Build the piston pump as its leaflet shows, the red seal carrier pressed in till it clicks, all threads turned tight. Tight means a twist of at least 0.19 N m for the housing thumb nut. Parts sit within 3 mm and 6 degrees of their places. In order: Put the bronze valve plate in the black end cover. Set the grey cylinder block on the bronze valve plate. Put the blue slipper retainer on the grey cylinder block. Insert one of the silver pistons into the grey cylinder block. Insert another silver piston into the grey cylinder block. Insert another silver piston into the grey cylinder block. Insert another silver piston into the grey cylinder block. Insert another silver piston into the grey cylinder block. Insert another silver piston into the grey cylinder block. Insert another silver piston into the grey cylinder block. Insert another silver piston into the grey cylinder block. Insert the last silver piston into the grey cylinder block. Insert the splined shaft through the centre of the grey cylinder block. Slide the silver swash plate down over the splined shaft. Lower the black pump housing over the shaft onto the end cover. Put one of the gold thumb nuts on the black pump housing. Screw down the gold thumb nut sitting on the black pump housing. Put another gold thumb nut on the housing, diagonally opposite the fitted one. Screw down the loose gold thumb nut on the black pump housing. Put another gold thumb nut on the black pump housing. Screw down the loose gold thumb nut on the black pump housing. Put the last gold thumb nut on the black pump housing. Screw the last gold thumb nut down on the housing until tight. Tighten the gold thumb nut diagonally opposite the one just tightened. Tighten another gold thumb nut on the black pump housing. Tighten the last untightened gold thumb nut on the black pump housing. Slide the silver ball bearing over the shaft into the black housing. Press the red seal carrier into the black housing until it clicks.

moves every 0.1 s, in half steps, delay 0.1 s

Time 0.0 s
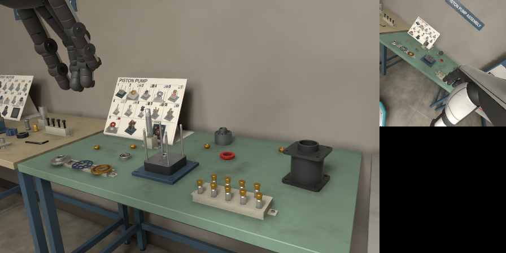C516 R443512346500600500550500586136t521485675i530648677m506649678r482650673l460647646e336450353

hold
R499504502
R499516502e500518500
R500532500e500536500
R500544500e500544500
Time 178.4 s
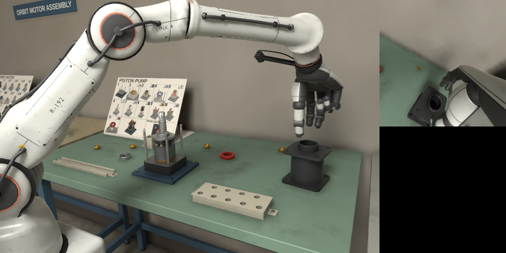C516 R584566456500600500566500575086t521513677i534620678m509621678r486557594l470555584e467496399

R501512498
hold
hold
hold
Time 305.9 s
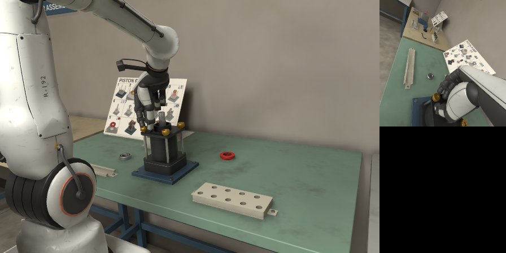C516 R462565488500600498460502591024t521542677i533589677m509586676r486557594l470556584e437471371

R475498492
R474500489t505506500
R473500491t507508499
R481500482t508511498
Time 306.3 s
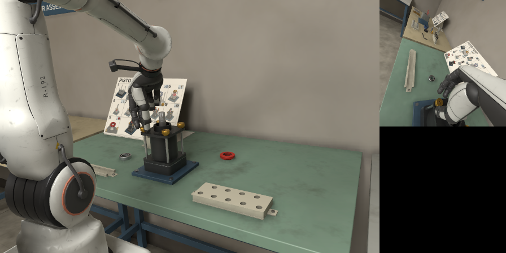C516 R457565487501600499460502591034t518535678i534591678m509590677r486557594l470556584e436471368

R492498470t506512498
R510498464t502505499
R522498467t498499500
R527500481t497496500m500499500
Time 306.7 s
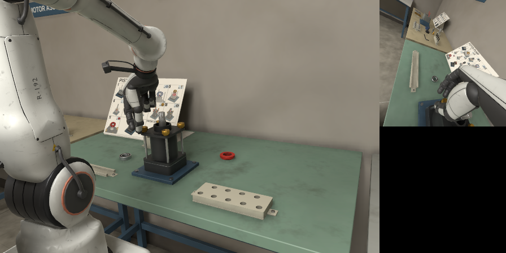C516 R456565481501600500460501591025t524546676i534591678m509595679r486557594l470556584e433472362

R534502497t497496501
R540504507m499487497
R537504512m499484496
R522504525m499484496
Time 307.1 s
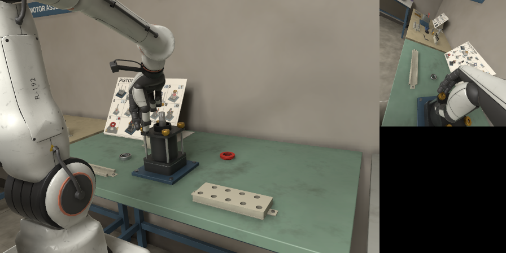C516 R461565482500600500459500591034t521542677i535597679m509597680r486557594l470556584e435471367

R506504534i498491499m500490497
R489502531i498490499m500501500
R475500522i499496499m500505501
R471500506i500501500m500506502
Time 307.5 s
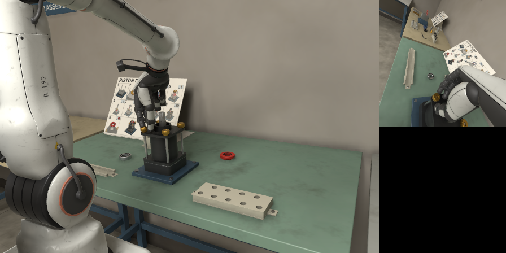C516 R462565488500600498460502591024t521541677i533589678m509586677r486557594l470556584e437471371

R475500492t502503499
R475500488t506506499
R474500489t507509499
R481498482t507511498
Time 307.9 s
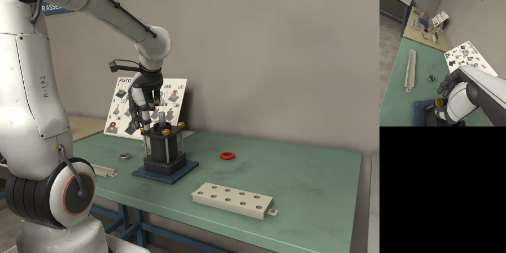C516 R457565487501600499460502591034t519535678i534590678m509590678r486557594l470556584e436471368

R492498470t505512498
R510498464t501505499
R522498467t498498501
R527498481t497496501
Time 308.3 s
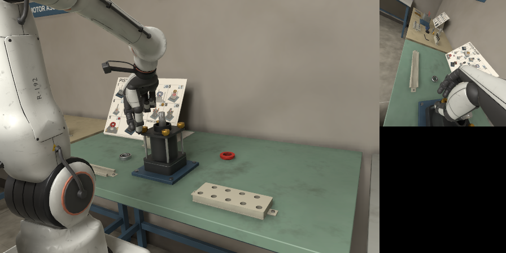C516 R456565481501600500460501591025t524546676i534590678m509595679r486557594l470556584e433472362

R534502497m500492497
R540504507m499487496
R537504512m499484495
R524502526m499484495
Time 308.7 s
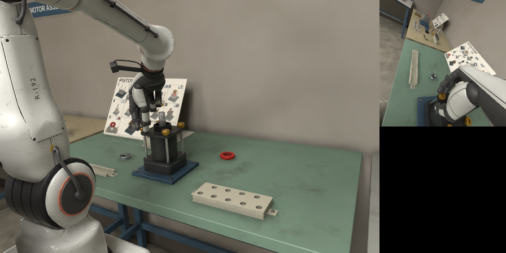C516 R461565482500600500459500591033t522543677i535597679m509598680r486557594l470556584e435471367

R506504534i498491498m499490496
R488504532i498490498m500501500
R475500522i499496499m500505502
R472498504i500501500
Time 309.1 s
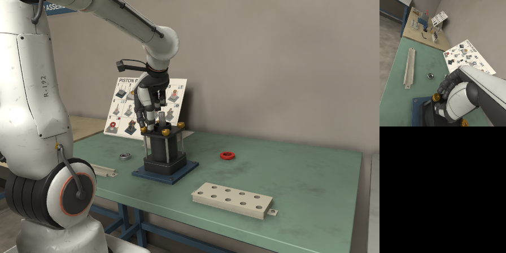C516 R461566488500600498460502591024t521542677i533589677m508586676r486557594l470556584e437471371

R475498492m500503501
R472498488t505506499
R474498489t507508499
R481498482t508511498
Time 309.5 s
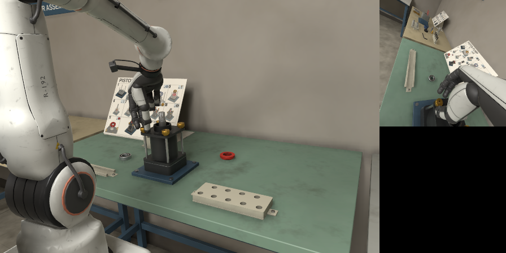C516 R457565487501600499460502591034t518535678i534590678m509590677r486557594l470556584e436471368

R494498471t505511498
R510498464
R522498467t498499500
R527500481t497497501m500499500
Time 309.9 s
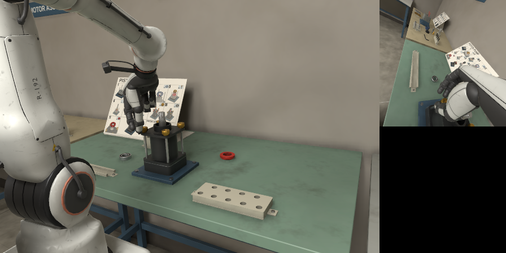C516 R456565481501600500460500591025t524546676i534590678m509595679r486557594l470556584e433472362

R534502497t498496501m500493499
R540504507m499487497
R537504512m499484496
R522504525m499484495
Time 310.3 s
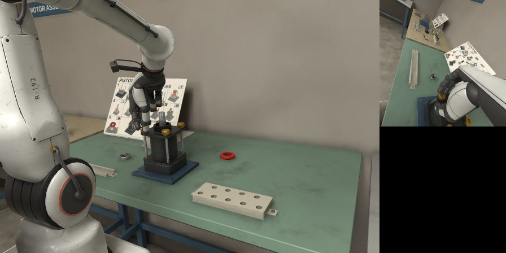C516 R461565481499600500459500591033t522542677i536595679m509598680r486557594l470556584e435471367

R509504536i497492499m500488496
R490502533i497491499m501500500
R475500522m500505502
R472500504i501500500m500506502
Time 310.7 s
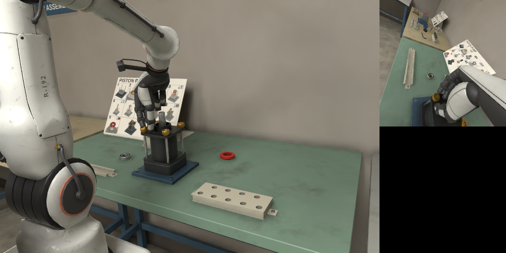C516 R462565488500600498460502591024t521542677i533589678m509585676r486557594l470556584e437471371

R473498491i501502500m500504501
R472500488t505506499
R473500491t507508499
R481498482t508511498
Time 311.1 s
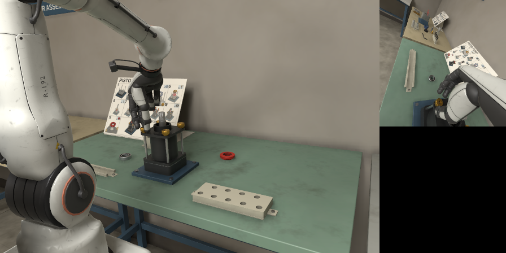C516 R457566487501600499460502591034t518535678i534591678m509591678r486557594l470556584e436471368

R494498471t505512498
R510498464t501505499
R519498465t498498501
R515498479
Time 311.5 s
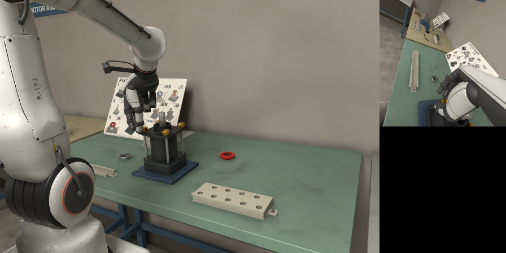C516 R456565481501600500460501591025t524546676i534591678m509595679r486557594l470556584e433472362

R509502489t498497501m499492498
Rm499488497
Rm499486496
R508502495m499484495
R517502499m499482495
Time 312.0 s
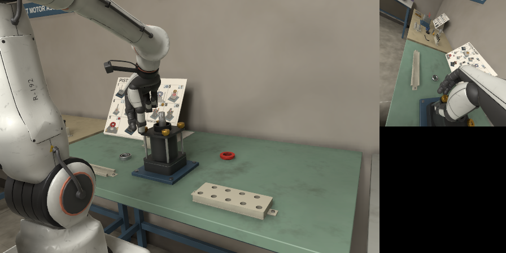C516 R457565480500600500459500591031t522543677i534591678m510600680r486557594l470556584e433472362

R531504502m498481494
R542504508m498479493
R545504515m497477492
R526502522m499476492
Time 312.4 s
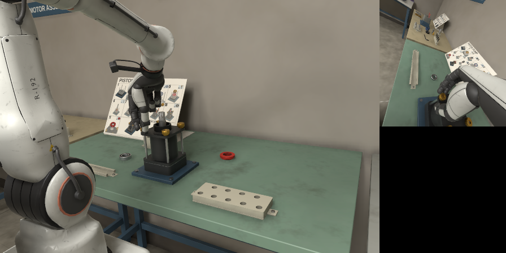C516 R461565482499600499459500591032t522543677i535595679m509596680r486557594l470556584e435471367

R507502532i497492499m499484494
R486500531i498490498m500503501
R477498524i499495499m500509503
R474498505i500500499m501512505
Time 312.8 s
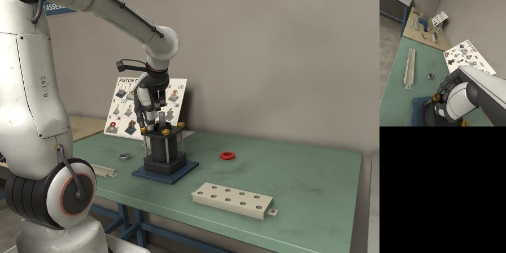C516 R461565488501600498460502591021t521542677i533589678m508579674r486557594l470556584e437471371

R475498492i500502500m501509503
R474500489t505506499m501505502
R471500490t508507499
R479498481t508510498
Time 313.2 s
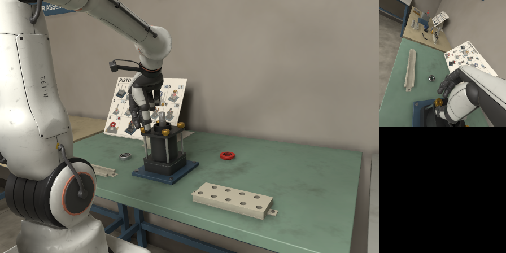C516 R457565487501600499460502591034t517535678i533590678m509590678r486557594l470556584e436471368

R492498470t506512497
R510498464t501505499
R522498467t498499500
R527500481t497496501
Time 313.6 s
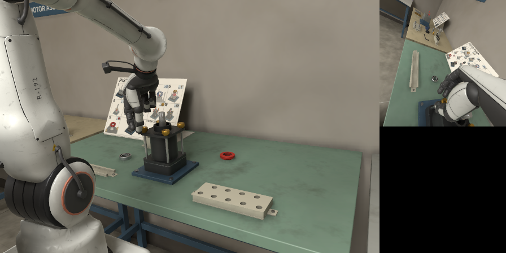C516 R456565481501600500460501591025t524546676i533590678m509595679r486557594l470556584e433472362

R534502497
R540504507m498487496
R537502515m498483495
R528502528i499499500m498482494
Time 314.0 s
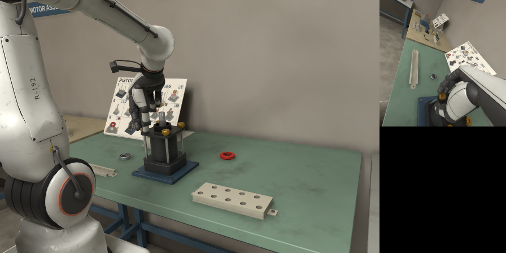C516 R461565481499600499459500591033t521542676i535594678m509600680r486557594l470556584e435471367

R511502532i498494499m499486495
R488500512i498492499m500499500
R476498490i499495499m501505502
R480498486i500499500m501507503
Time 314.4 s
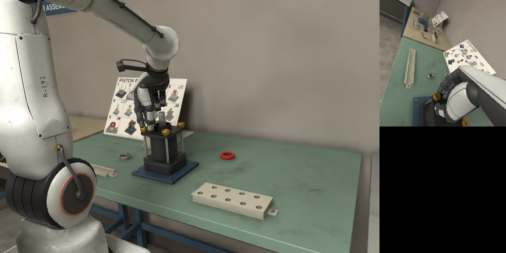C516 R461565485500600499460502591024t521542676i533590678m508585676r486557594l470556584e436471368

hold
hold
Ri500501500
hold
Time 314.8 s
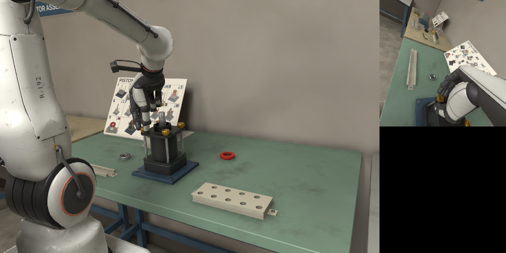C516 R460565484501600499460501592026t521542676i533590678m509590678r486557594l470556584e435471367

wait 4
R500500500
hold
hold
hold
R501498498500480500500t500498500i500502500m500502500
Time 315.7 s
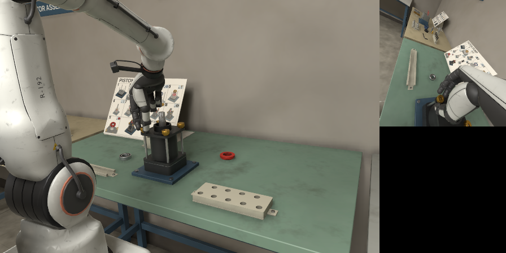C516 R460566484501600499460501592027t521542676i533590678m509590678r486557594l470556584e435471367

R501498498500458500500
R501498498498450499500t500499500
R501498498497450501500
R501498498497452501500
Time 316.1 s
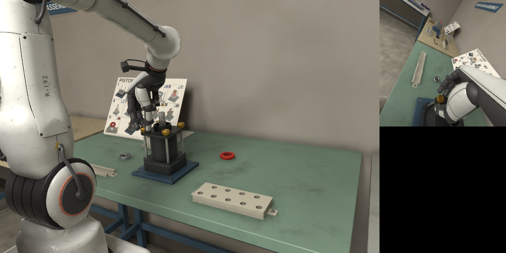C516 R459565484502600499435502576030t521541676i533592678m509592678r486557594l470556584e440471376

R501500498497456501500
R499506497497472501500
R501512498
R501508498
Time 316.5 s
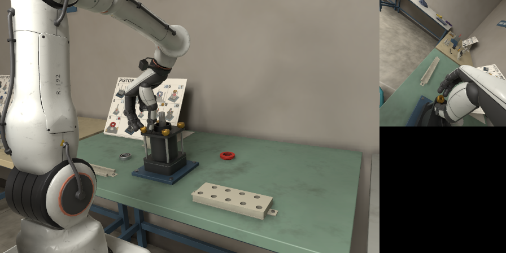C516 R460566484502600499417503556030t521541676i533592678m509592678r486557594l470556584e443472383

hold
hold
R501502498t500504500i500495500m500495500
R502498497
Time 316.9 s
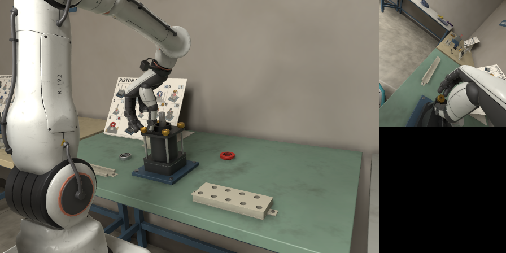C516 R460566484503600498417503556029t521541676i533591678m509591678r486557594l470556584e443472383

Rt500504500i500495500m500495500
Rt500504500i500495500m500499499
Ri500495500m500500499
Rt500503500i500499500
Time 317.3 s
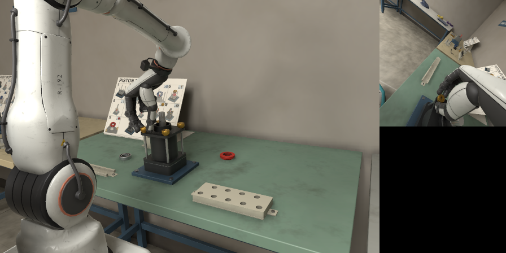C516 R460566484502600498417503556020t522546676i534586679m509589678r486557594l470556584e443472383

R501500498500510500500t500504500
R501500498500520500500t500504500
R501500498502528501500t500504500
R501500498502534501500t502513496i499491497m500493497r500500498l500500499
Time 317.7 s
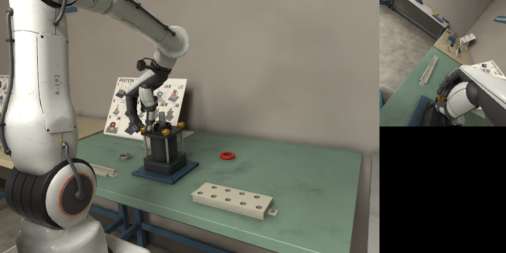C516 R460566484502600498426503567019t521548677i534587679m509590678r486557594l470556584e442472380

R501500498501536498500t504527490i497484495m499487495r500500496l500500496
R501500498501538498500t506538483i496478492m498479491l501500496
R504500498501538498500i496481493r500500496l501501496
R505500499501538498500t509538483i497484493m498477490r500500496l501501496
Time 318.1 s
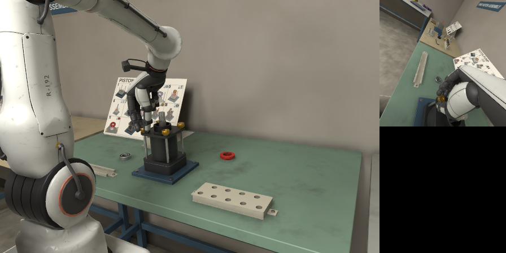C516 R459566484500600497446502584016t516550676i533581677m510592678r486557589l470556580e437471372

R507500500501536498500i497486494r499500496
R509500501499534497500t513538484i498487495m498474489r499501496l500501497
R509500501499532495500t515538484r500501496l500501497
R511502502499530495500
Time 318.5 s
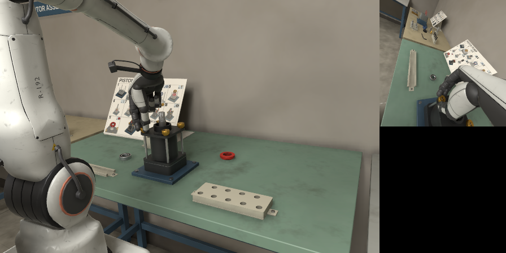C516 R458566484499600498467501594015t513550676i533579676m513594679r486558584l470557576e434471365

R511502502498524496500t517538484i497490496m495475490r500501496l500501497
R512502500498518496500t512538484i497487494m494476490
R513502501497512494500
Rt499530486i498489496m497478491r499502499l500501499
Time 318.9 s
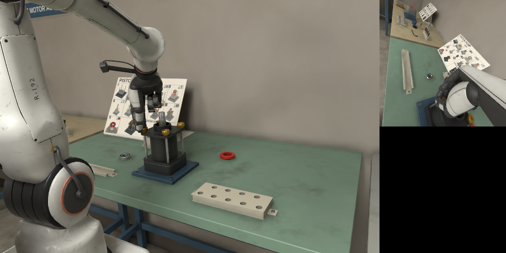C516 R457566483499600498478502598002t528559674i532575675m509590678r486558581l469559573e433472362

hold
Rr499502499
Rt498522491i498492497m499484494r500501499
R517502503501496498500t499508497i500497499m500494498r500500499
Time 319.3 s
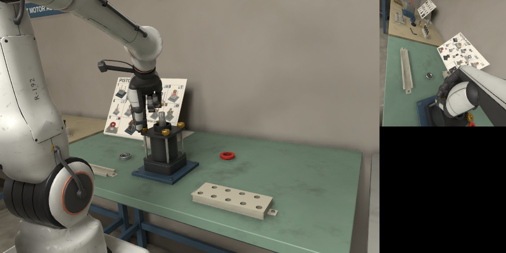C516 R458566484500600497479503598003t529559674i532575675m509590678r485560580l469559573e433472362

R517502503501488498500t500499500i500501500m500501500r500499500
R517504503499470497500i500501500
R515504502499450497500t498499500i499502500m499502500
R514504504501438498500t497497500i499502500m500502500
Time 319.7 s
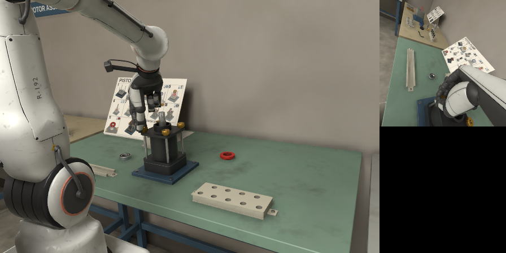C516 R458566483501600497457503590006t532558674i533578676m509592678r486559580l469559572e436471368

R513504505500428500500t495490501i500507500m500506500r500499502l500499502
R513504505500420500500t491486502i500511501m500504500l501497504
R510504506499442502500t489484502i500513501m500501499r500498508l502496506
R505500503497476501500i500510501m500497499l501498507
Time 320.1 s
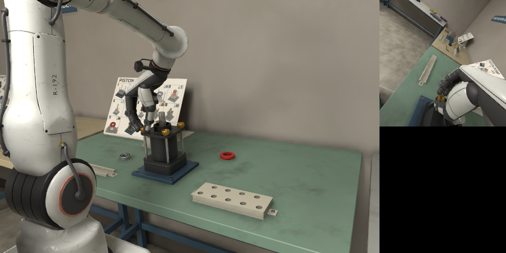C516 R460566484502600499419502558029t523543676i533590677m509596678r486558584l469556576e443472382

R501498498t498496501i500506501m500496500
R499498497499500502500t500500501i500500501r500500503l500500502
Rt501502500i500497500r500500503l501500503
Rt501502500i500499500m500499500r500500505l501500504
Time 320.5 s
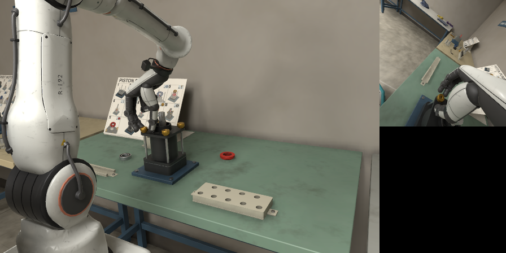C516 R460566484502600498417503556033t521539677i533594678m509593678r486557590l469556582e444473383

Rt501506500i500495500m500495500
R499498497t500505500m500495500
Rt500505500i500495500m500495500
Rt500505500i500494500m500498500
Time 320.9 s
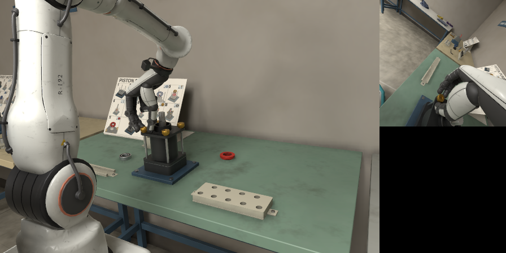C516 R460566484502600498417503556023t521545677i533589678m509588678r486557594l470556585e444473383

Rt500504500m500500499
Rt500504500i500499500
R501498498500506500500t500502499i500497499m500498499
R501498498500518500500t502517495i499490497m500490497r500501498l500500497
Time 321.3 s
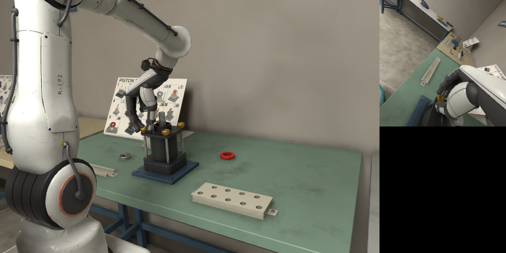C516 R460566484502600498419503558019t521548677i534587679m509588678r486557594l470556585e443472383

R499498497500526500500t503531488i497482494m499483494r500500496l501500496
R499498497501532498500t505538484i496479492m499481492r500500496
R501498498501536498500r500500496l501501496
R501498498503538499500t506531488i497484494m499485493r500500496l501501496
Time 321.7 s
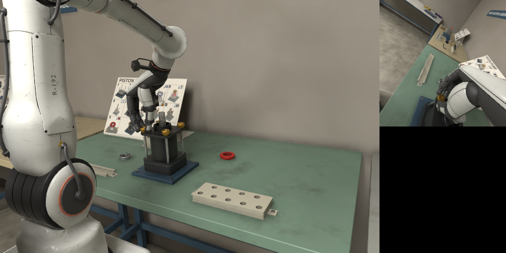C516 R460566484501600497434503575014t518550676i534584678m509586677r486557589l470556580e440472377

R501498498503536499500t508528490i497486495m499486494r500501496
R503498499501536498500t510532487i497484494m499484493r500501496l500501497
R503498499501536498500t512536485i496483494m499481492r500501496l500501497
R503498499501534498500t512538484i496482493m499480491r500501496l500501497
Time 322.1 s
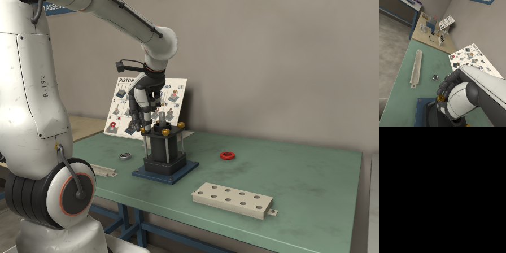C516 R460566484500600497457503590013t516551676i535583678m509586677r486558584l470558576e436471369

R503498499501530498500t513538484r499501496l500501497
R503498499501526498500t514537484
R504496500501520498500r499502498l500501498
R504496500501516498500
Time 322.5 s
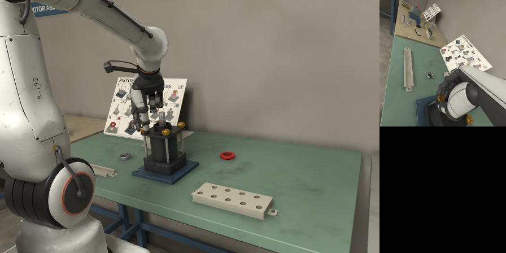C516 R459566484500600498475502597012t515551675i535582677m509587678r486559580l469559573e434471364

R504496500499510497500t517537484i495483493m499479491r500502499
hold
hold
R505498499500498500500t516534486i496484493m499481491
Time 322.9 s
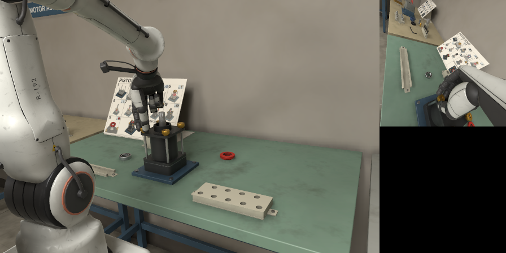C516 R459566484501600497478503598012t515551675i534582677m508587678r486560580l469559572e434472363

R505498499500490500500t508516495i498493497m500491496
R506498501500470500500t499500500i501500500m501500500
R504498500500450500500t499499500i500501500m500501500
R504498500500438500500t499498500i499501500m500502500
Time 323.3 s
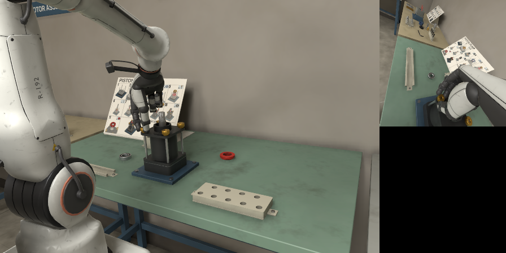C516 R460566484501600498457502590016t516549676i536584678m509588678r486561580l469559572e436471368

R502500501497428501500i499501500m500502500
R502500501497420501500t499497500i499502500m500504500
R502500501498442503500t503492500i499506499m500506500r500500504l501498505
R503500499498476503500t505492500i499507499m500503500r500498505l500498505
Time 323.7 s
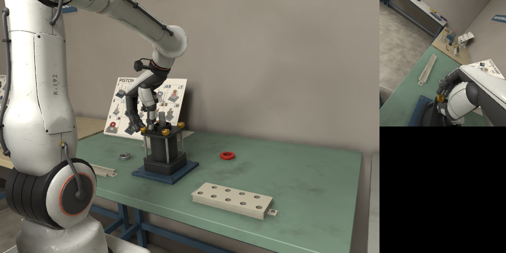C516 R460566484503600499419503558024t515545676i535588678m509592678r486560580l469559573e443472382

Rt505495501i499505500m501500500r500497510l501497508
Rt503499501i499501501m500498500r500499506l500499505
Rt502501501i500501501r500499508l501499507
Rt501506500i500496500m500495500
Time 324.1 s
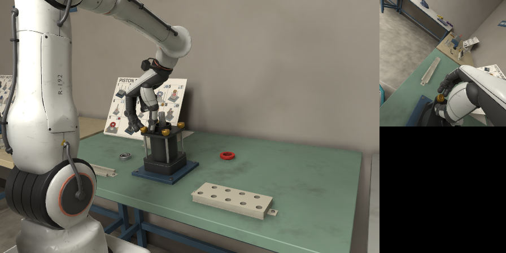C516 R460566484502600498418503556031t520541677i533593678m509592678r486558590l469556582e444473383

R499498497t501506500i500494500m500495500
Rt500506500m500495500
Rt500505500i500495500m500498500
Rt500505500i500494500m500500499
